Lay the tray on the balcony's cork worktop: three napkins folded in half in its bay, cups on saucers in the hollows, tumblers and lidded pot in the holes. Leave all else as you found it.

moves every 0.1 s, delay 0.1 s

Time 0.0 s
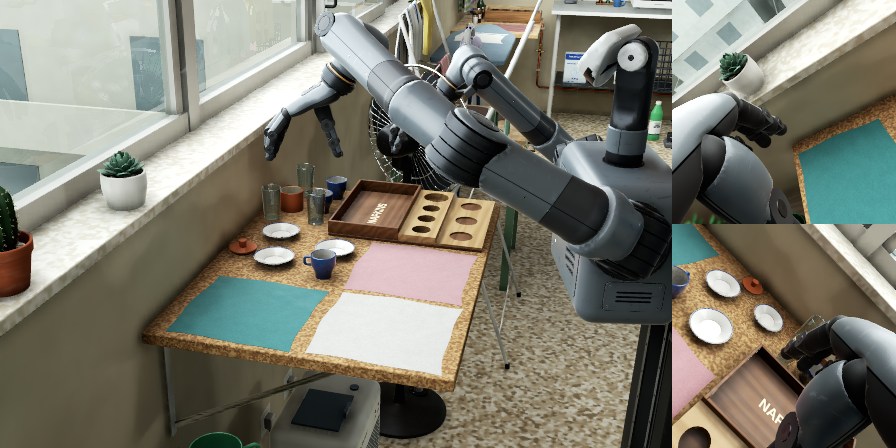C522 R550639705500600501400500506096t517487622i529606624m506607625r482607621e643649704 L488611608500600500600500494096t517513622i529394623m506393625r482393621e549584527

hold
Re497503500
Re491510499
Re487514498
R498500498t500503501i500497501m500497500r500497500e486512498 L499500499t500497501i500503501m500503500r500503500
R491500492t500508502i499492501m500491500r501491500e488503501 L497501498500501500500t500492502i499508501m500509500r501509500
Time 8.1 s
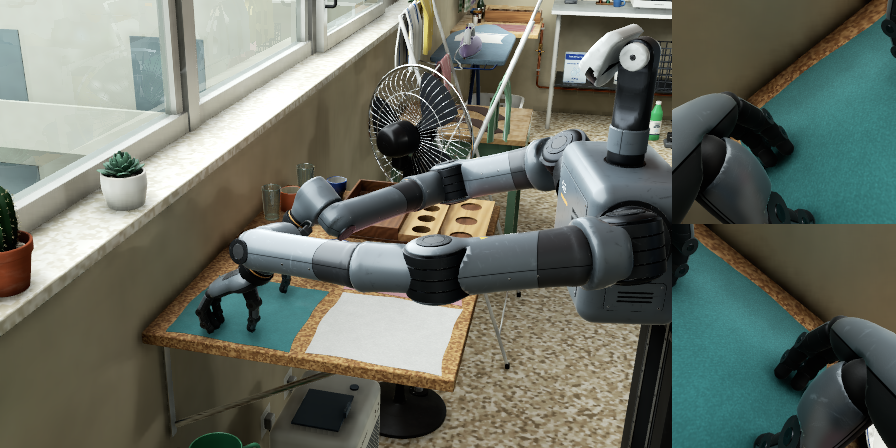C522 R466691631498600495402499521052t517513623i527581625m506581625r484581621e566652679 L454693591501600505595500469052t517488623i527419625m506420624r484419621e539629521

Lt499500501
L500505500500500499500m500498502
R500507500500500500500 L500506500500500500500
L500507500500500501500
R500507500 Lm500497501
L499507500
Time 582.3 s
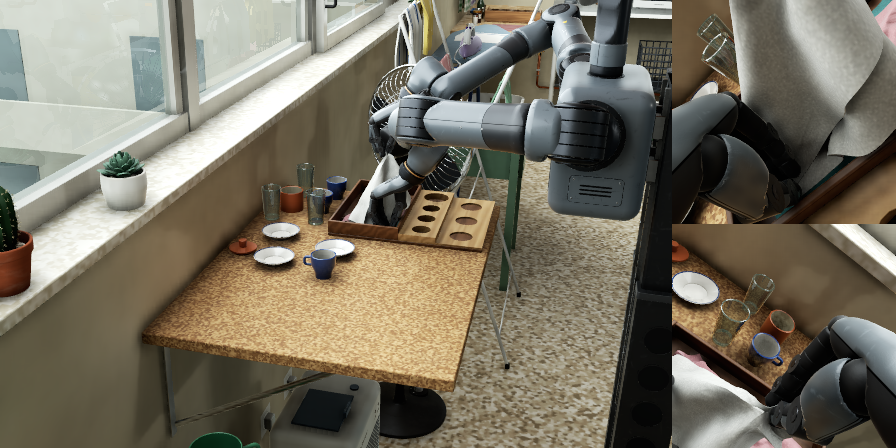C522 R532653741498600492402500522000t514539623i524549624m506551626r487548621e641579762 L534690709503600496595496468002t516462623i524444624m506444625r487444621e543601624

R508498506502501499500
R509499506502501499500
R508499506502501500500
R508500506502501500500
R508501505502501499500
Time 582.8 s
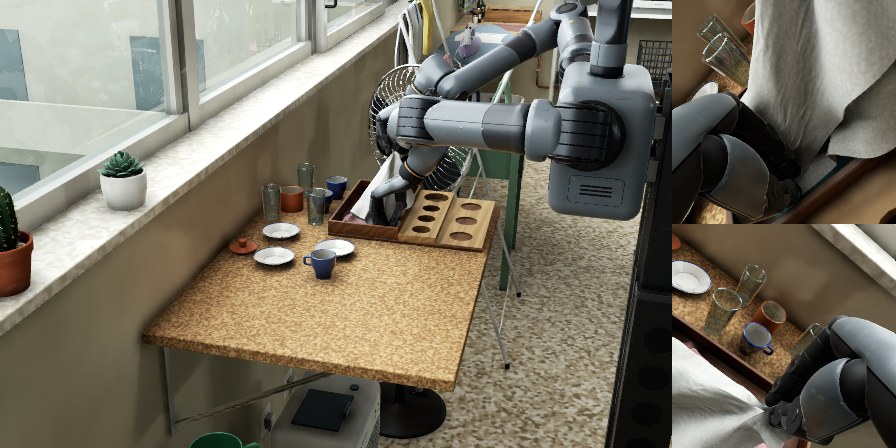C522 R536652744499600495403500524000t514539623i524549624m506551626r487548621e644578761 L534689709503600496595496468002t516462623i524444625m506444625r487444621e543601624

R508501505501501499500
R508502506501501499500
R508504506502501500500
R507505505502501500500
R506504504
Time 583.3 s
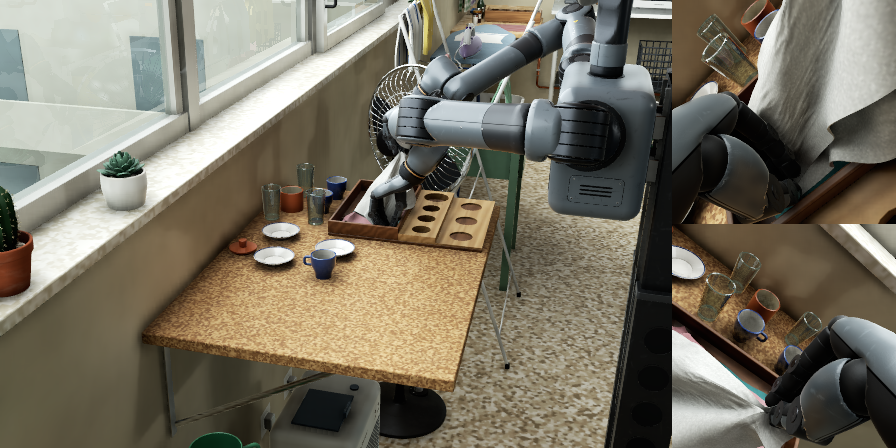C522 R540654747499600499403500526000t514539623i524549624m506551626r487548621e649578760 L534689710503600496595496468002t516462623i524444625m506444625r487444621e543601624

R505504503
R504504503501500499500
hold
hold
R500500500
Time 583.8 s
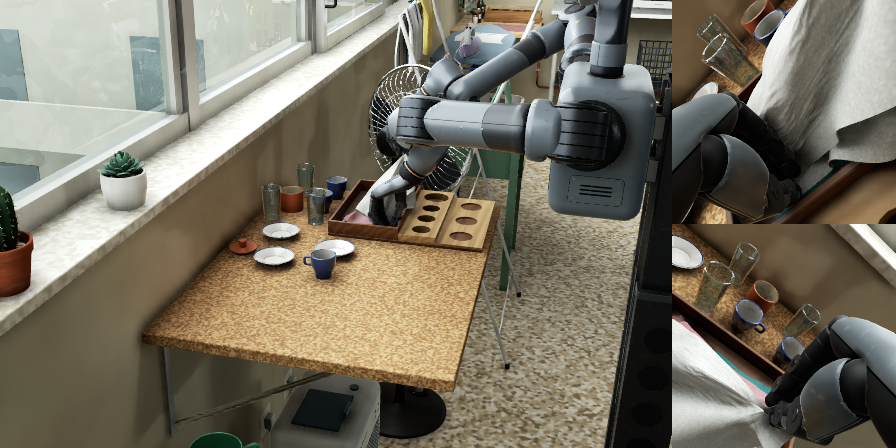C522 R542655749500600500404500526000t514539623i524549624m506551626r487548621e650578760 L534689710503600496595496468002t516462623i524444625m506444625r487444621e543601624

hold
hold
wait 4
R500501501501502499500
R501502501502504498500
R502502501504506497500
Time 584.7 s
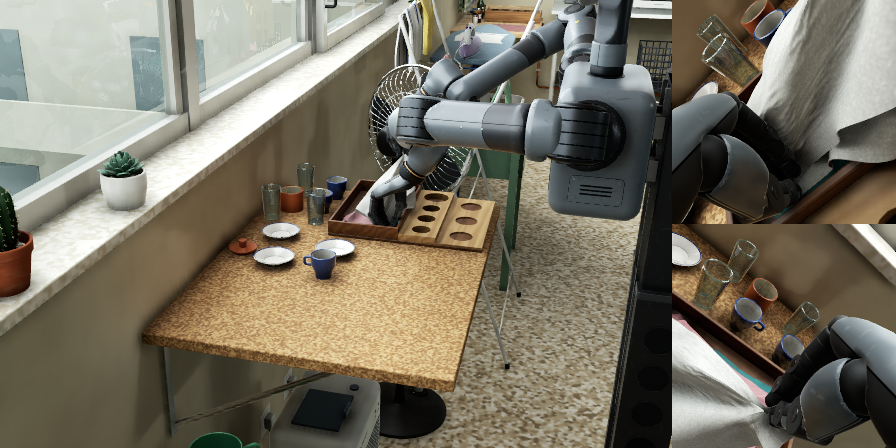C522 R542655749502600501404501529000t514539623i524549624m506551626r487548621e649578760 L534689710503600496595496468002t516462623i524444625m506444625r487444621e543601624

R502502502506507496500
R502503502506508496500
R502504502505508495500 Li500498500
R502504502506507495500
R501503502506507495500
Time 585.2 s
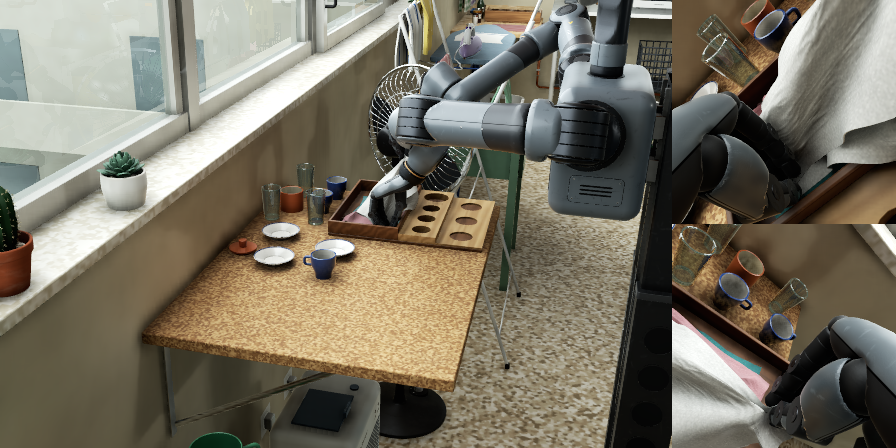C522 R544657750510599511410505543000t514539623i524549625m506551626r487548621e644579761 L534690710503600496595496468002t516462623i524444624m506444625r487444621e543601624

R502503502505507496500
R501502501504506497500 Lt501501501
R501502501504505497500 Li500498501
R501501501503503497500 Lt501500500
hold
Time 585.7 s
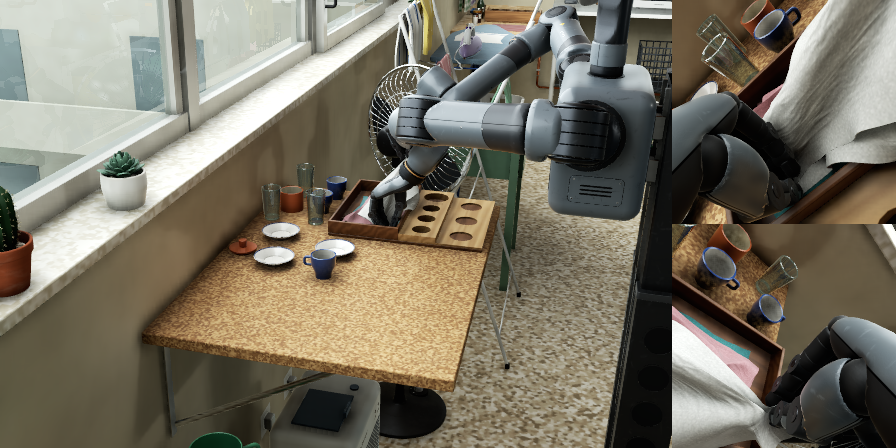C522 R545658751518597517415507552000t514539623i524549625m506551626r487548621e638580762 L534690710503600496595496468003t517463624i524444624m506444625r487444621e543601624

hold
hold
hold
Lt499501500
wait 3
R500503502
R501505504
R501507505 Lt500501501i500499501
R501508506
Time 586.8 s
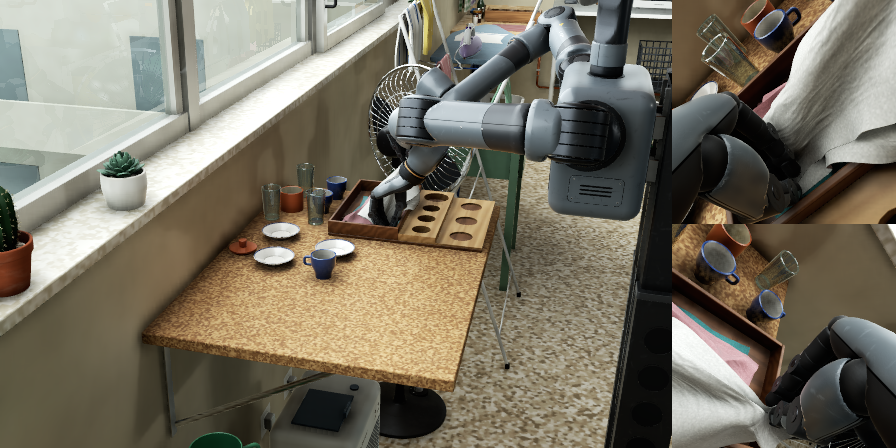C522 R545659752518597517415507552000t514539623i524549625m506551626r487548621e638581762 L534689710503600496595496468002t517462623i524444624m506444625r487444621e543601624

R500509506500499501500
R498509505500498502500
R496508506500497502500
R494508506500496502500 Lt500499499
R492508506500496502500
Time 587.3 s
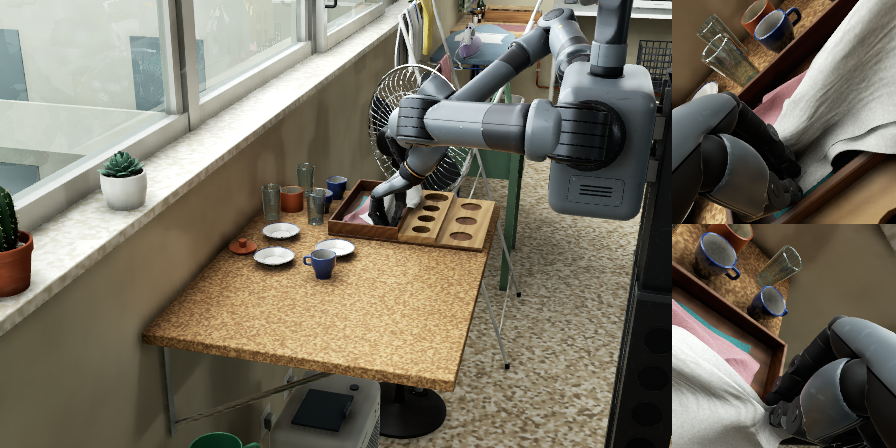C522 R544664755516597518413505549000t514539623i524549625m506551626r487548621e638582763 L534689710503600496595496468003t517463624i524444625m506444625r487444621e543601624

R492508506499497503500 Li500498500
R491507505499497503500
R491507505500497502500
R492507504500497502500
R492507504500497503500
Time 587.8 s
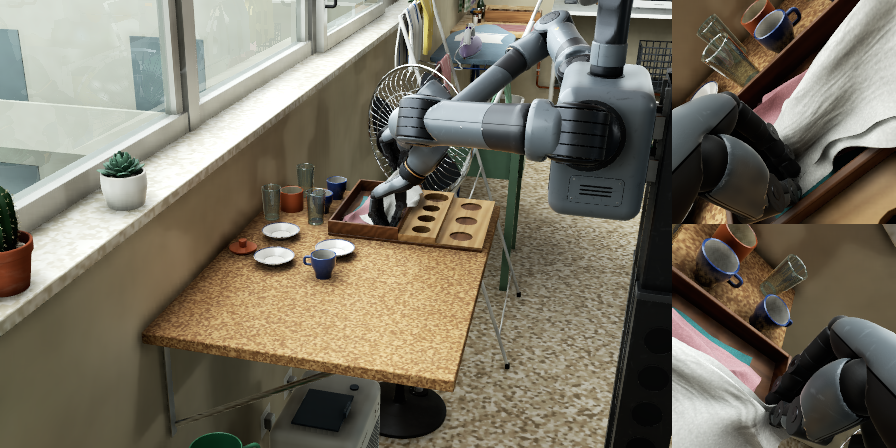C522 R539668758511598518410502544000t514539623i524549625m506551626r487548621e636584763 L534689710503600496595496468002t517462623i524444625m506444625r487444621e543601624

R492507504500496503500
R492508504500496503500
R492507504499497503500
R492507504499497503500e495500500 Li500498501
R492507504500497503500
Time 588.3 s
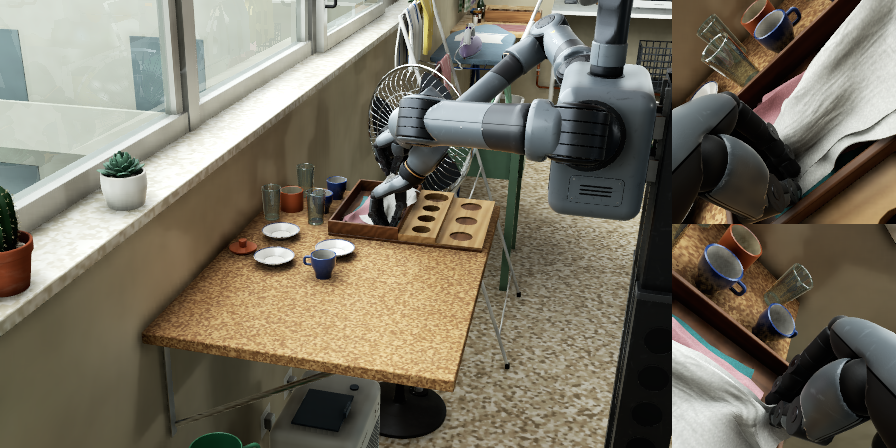C522 R535672760504598517407498538000t514539623i524549624m506551626r487548621e634585763 L534689710503600496595496468002t517462623i524444624m506444625r487444621e543601624

R491506503500497503500
R492506503500497502500
R493505502500497502500
R495504502500498502500
R497503501499499502500
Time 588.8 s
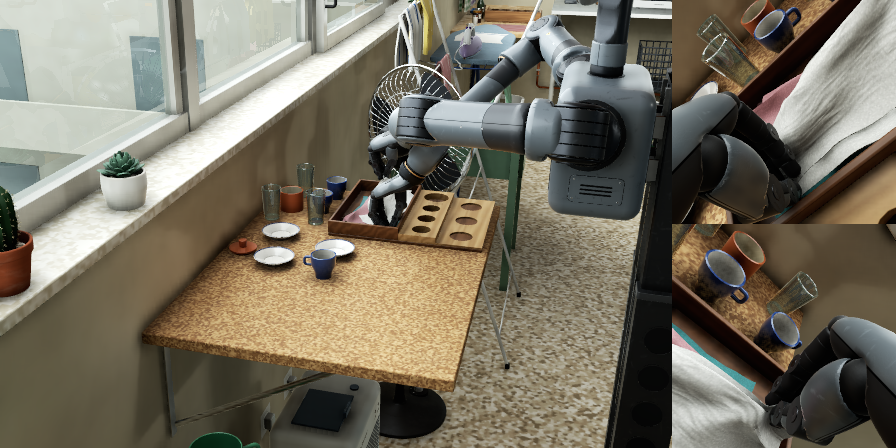C522 R530675762499598517406494533000t514539623i524549624m506551626r487548621e632587763 L534689710503600496595496468002t517462623i524444625m506444625r487444621e543601624

R498502501
hold
hold
hold
hold
L500495499t500506500i501492500m500494500r499494500
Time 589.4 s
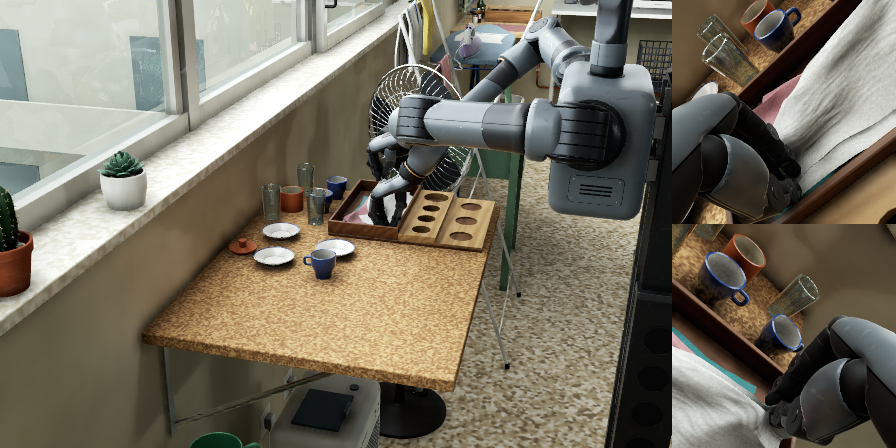C522 R530676762498599517406493532000t514539623i524549624m506551626r487548621e632587763 L534689710503600496595496468002t517462623i524444625m506444625r487444621e543601624

L499487500500500499500t500512501i501485500m500489500r499492499
L498477501501501499500t500513500i501487499r499492499
L499470501501502499500t500508500i501494500r499493500
L499467502502502498500t500503500i500501500
L499468503502502497500i500502500m500499500
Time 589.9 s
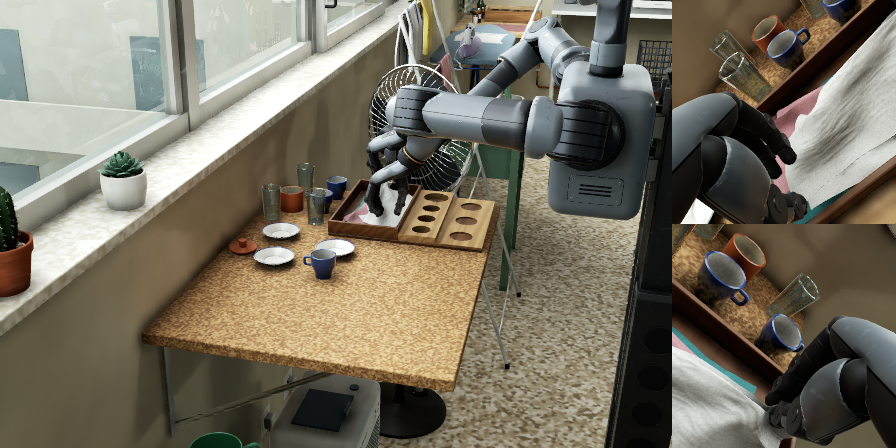C522 R530676762498599516406493532000t514539623i524549624m506551626r487548621e632587763 L533677710505600498594495466026t517474623i526431625m506433625r486433621e540594621

L500471504502502497500
L500475505
L500481504501501499500
L500487503501501499500
L500493502
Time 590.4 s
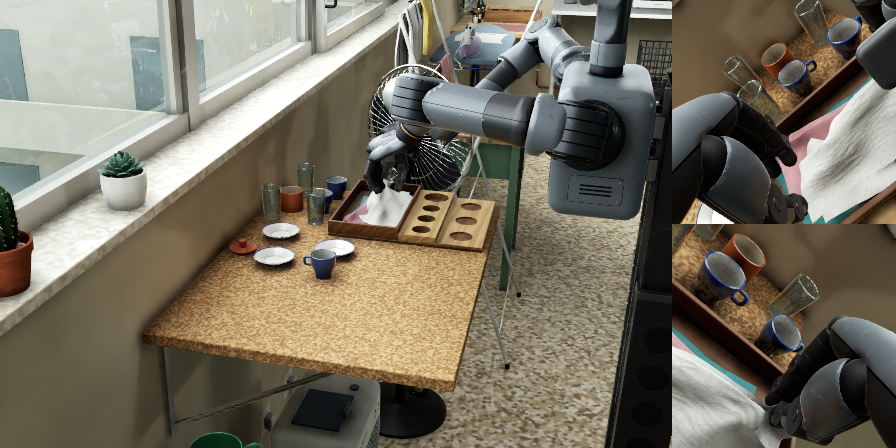C522 R530676762498599516406493532000t514539623i524549624m506551626r487548621e632587763 L533665712508600500593492464026t516474624i525432624m506432625r486432621e540589618

hold
hold
hold
Lt515494500i501489501m500495502r500499500
Lt539477493i503465498m500472504r499488502
Lt550457478i506441485m500441496r496459499
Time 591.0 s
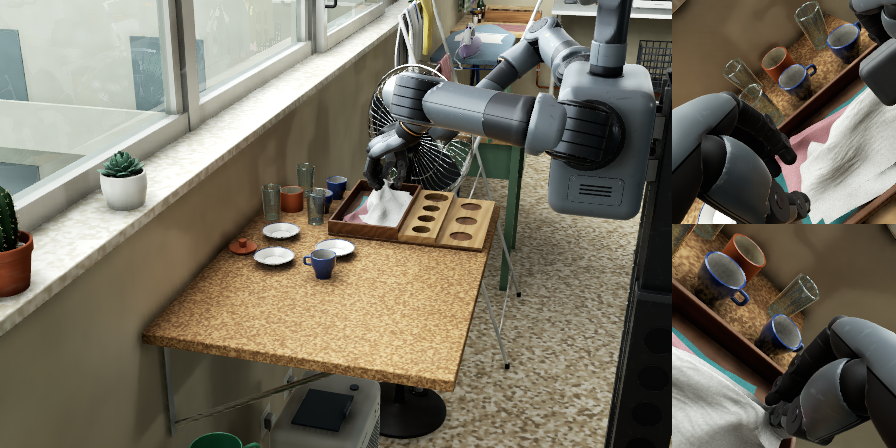C522 R530676762498599516406493532000t514539623i524549624m506551626r487548621e632587763 L533664713508600500593492464028t524472624i526427625m506430626r486432621e540589618

Lt538443462i506442476m500428480r495443490
Lt504441456i504462477r494438474
Lt489460469i502482485
Lt490484488i501495496m500490491r499489493
Lt496500501i499511510m500502502r500501501
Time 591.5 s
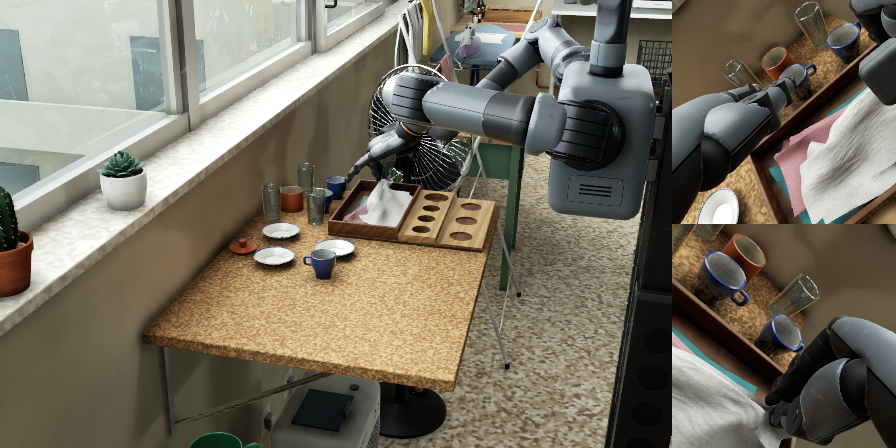C522 R530676762498599516406493532000t514539623i524549624m506551626r487548621e632587763 L533665713508600500593492464027t562399576i533360600m506353607r478359600e540589618

Lt497514510i495540526m500538518r503524516
Lt488528512i493571526m500587506r507571511
Lt476540508i492580512m500594471r508593477
Lt466544497i495556500m500564451r506573452
Lt475530495r502531453
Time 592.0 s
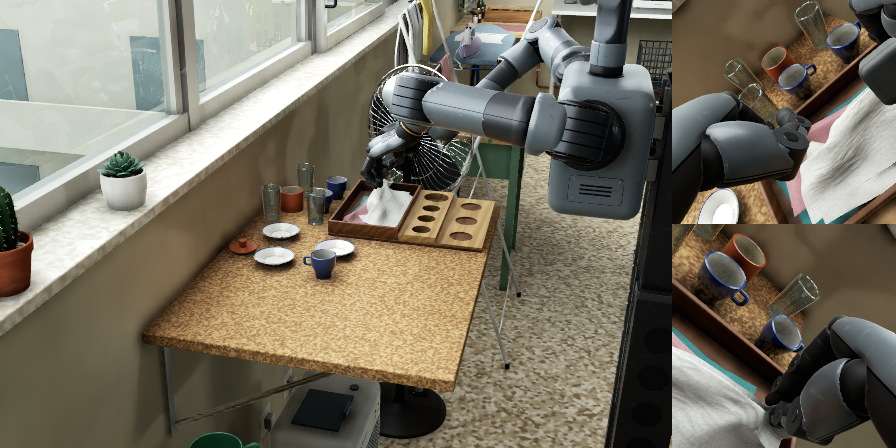C522 R530676762498599516406493532000t514539623i524549624m506551626r487548621e632587763 L533665713508600500593492464000t540438587i524446626m506452591r487455590e540589618

Lt485515495
Lt492506494m500501496r500500493
L499500500t492505496
R499500500499499500500 L495501503500500501500t493505495m500500499
R499501501497498501500 L489504505500499502500t493505496i501488505
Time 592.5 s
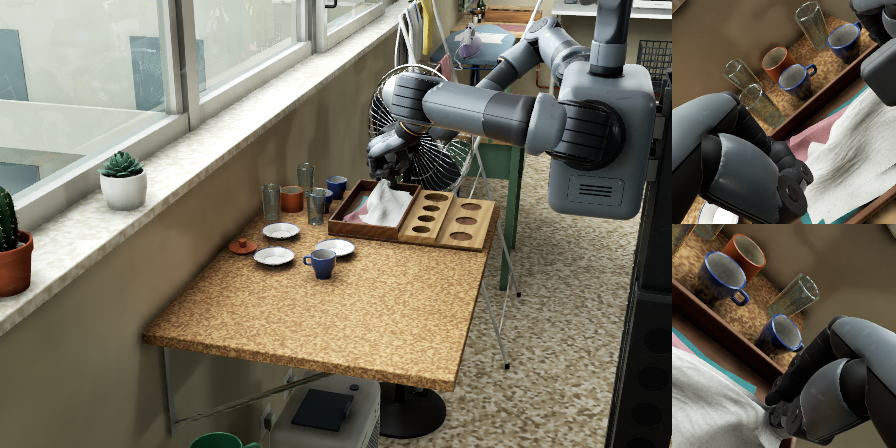C522 R530676762498599516405493532000t514539623i524549624m506551626r487548621e632587763 L532665713508600500593493464000t535452586i523463619m506456575r487460567e540589619

R498502502495498502500 L483507508500499503500t494505495
R497504503494497503500 L478511511500499504500t494506496
R496505503494497503500 L479513512500499504500t495506495i501486506
R497506502493497503500 L482515511500498504500t495506495
R497506502493497503500 L485518509t495506495i501485506
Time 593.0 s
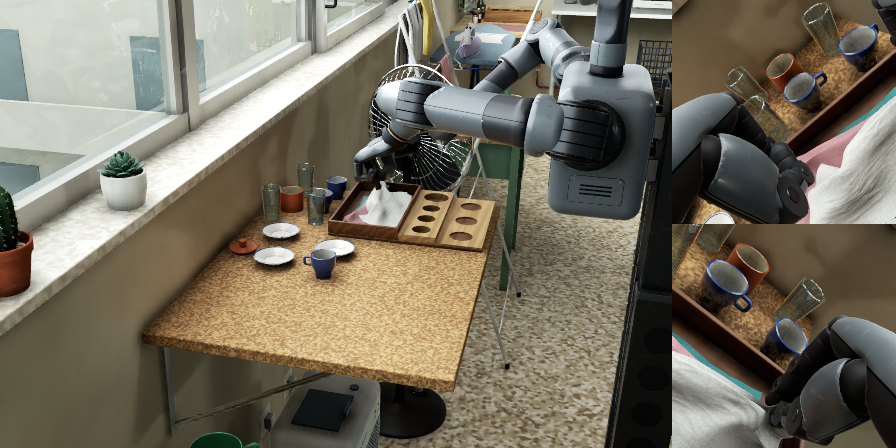C522 R528679763493600505404492527000t514539623i524549624m506551626r487548621e633588764 L522671718502600500594498466000t535453586i523465619m506456575r487460567e543594625

R497506502492497503500 L487519509501499502500t496507495i501484507
R497507502493497502500 L490519508t496507495
R497506502494497502500 L493519507t496507495
R498505501495498502500 L495516504
R499503501497499501500 L497511503t497502497
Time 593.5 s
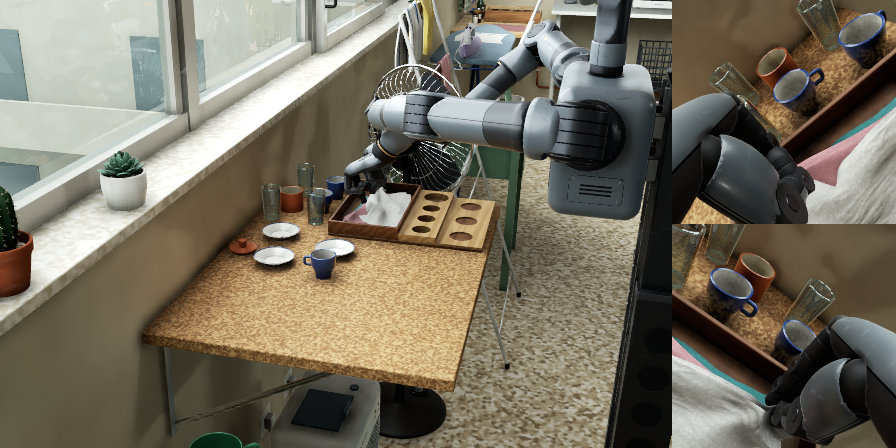C522 R526682763489599493403491524000t514539623i524549624m506551626r487548621e632590764 L517680722500600500594500467000t532459582i524452624m506456575r487460567e546600629

L499505501t497500498i500499500
R500500500499500500500 L500501500i500501500
Lt497499499i500502499
Li500502499
Lt498498499
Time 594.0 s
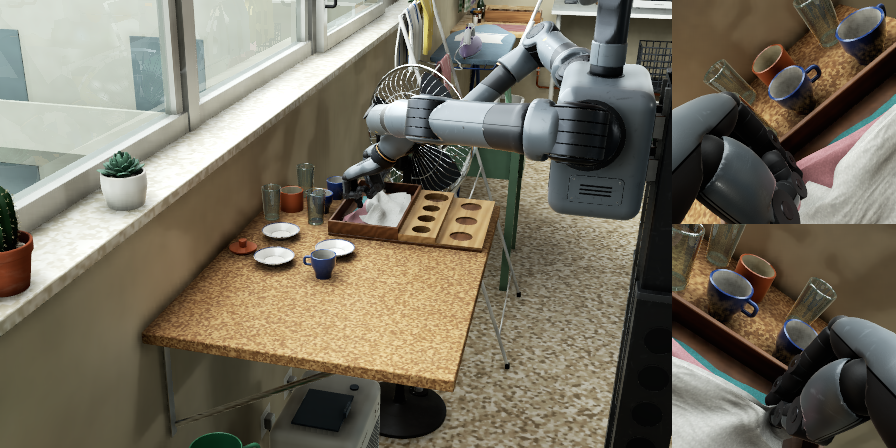C522 R526682763489599490403492523000t514539623i524549624m506551626r487548621e631590764 L516682723500600500594500467000t528459581i524451624m506456575r487460567e547602631

L502501499t498498499i500501500
L504503498t497498499
L504504497t497499499
L503504498
L503504498t498499500i500501500
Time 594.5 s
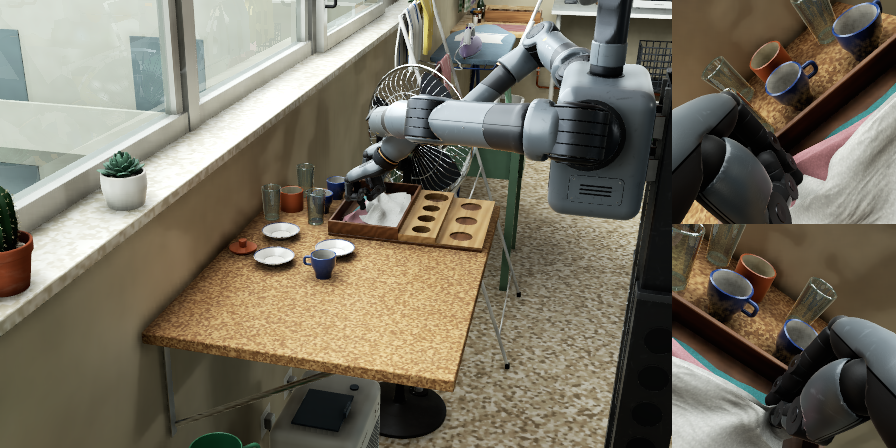C522 R526682763489599490403492523000t514539623i524549624m506551626r487548621e631590764 L518684722500600500594500467000t525457581i524452624m506456575r487460567e547603630

L503504498
L502504499
L501504499
L500504500
L500504500
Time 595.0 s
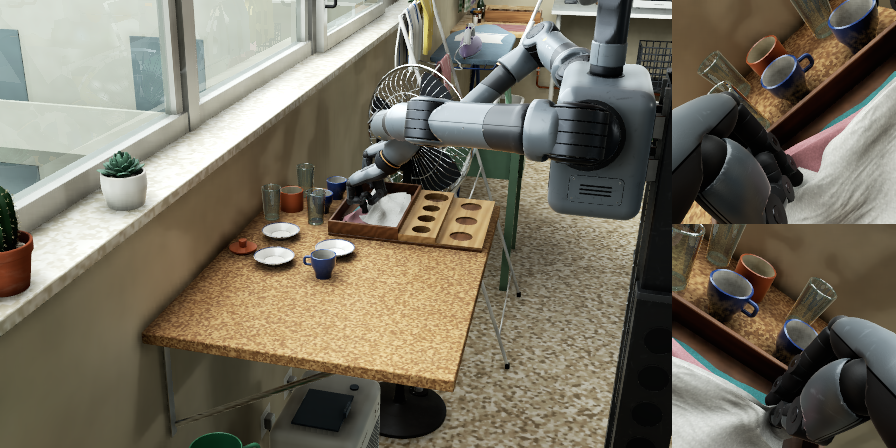C522 R526682763489599490403492523000t514539623i524549624m506551626r487548621e631590764 L519686722500600500594500467000t523456581i524452624m506456575r487460567e547604630

L500503500
L500503500
hold
L501502499
L500502499
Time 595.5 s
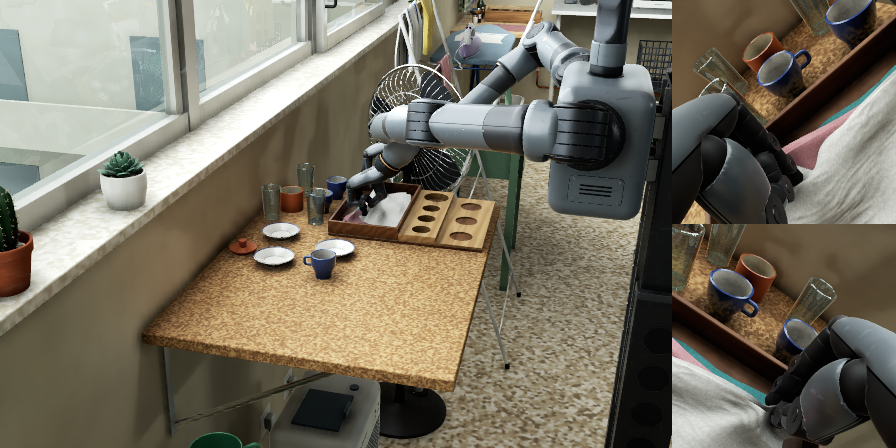C522 R526682763489599490403492523000t514539623i524549624m506551626r487548621e631590764 L519688722500600500594500467000t523456581i524452624m506456575r487460567e547605631

L500502500
L500502500
hold
L500501500
L500501500
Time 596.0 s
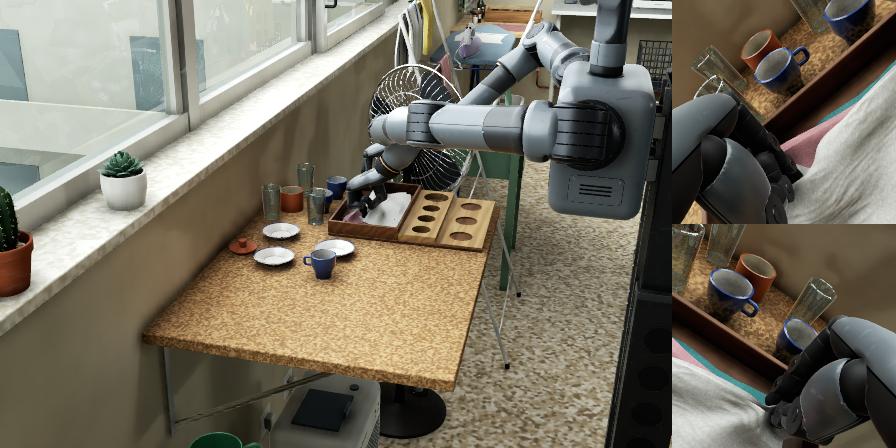C522 R526682763489599490403492523000t514539623i524549624m506551626r487548621e631590764 L519689722500600500594500467000t523456581i524453624m506456575r487460567e548605631

hold
hold
L500501499
L499501499
L498501498
L497500496
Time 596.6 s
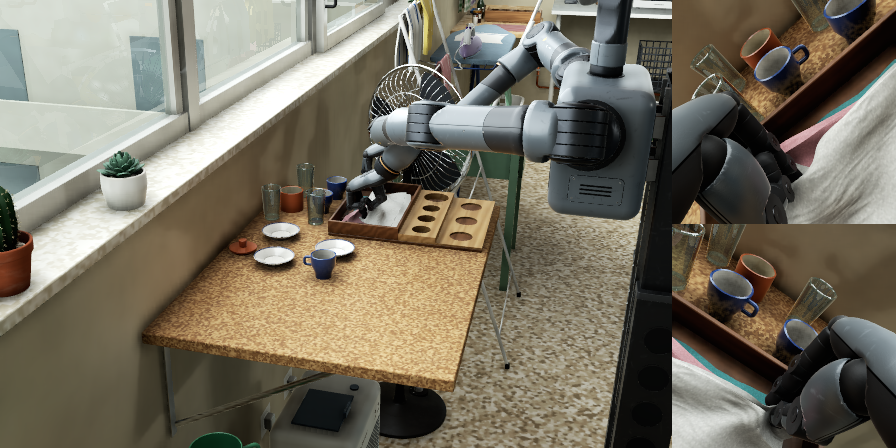C522 R526682763489599490403492523000t514539623i524549624m506551626r487548621e631590764 L519689721500600500594500467000t523456581i524453624m506456575r487460567e548605631

L497500495
L496500495
L497500495
L497500495
L496500495
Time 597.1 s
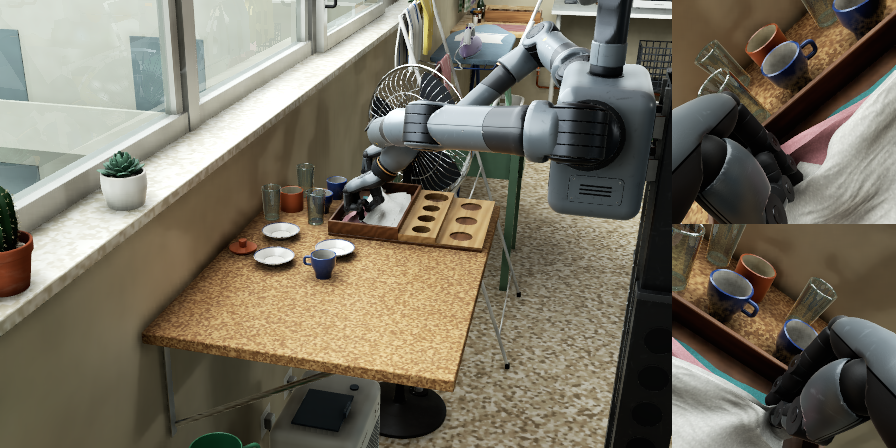C522 R526682763489599490403492523000t514539623i524549624m506551626r487548621e631590764 L517689719500600500594500467000t523456581i524453624m506456575r487460567e546605628

L496500495
L497500495
L497499495
L498499496
hold
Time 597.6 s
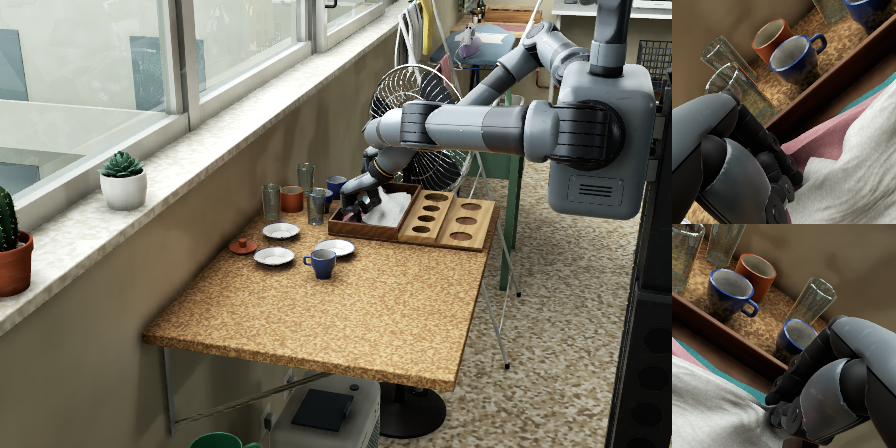C522 R526682763489599490403492523000t514539623i524549624m506551626r487548621e631590764 L515689716500600500594500467000t523456581i524453624m506456575r487460567e544604626

hold
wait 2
L501495501
L502490503
L504489508
L506492512
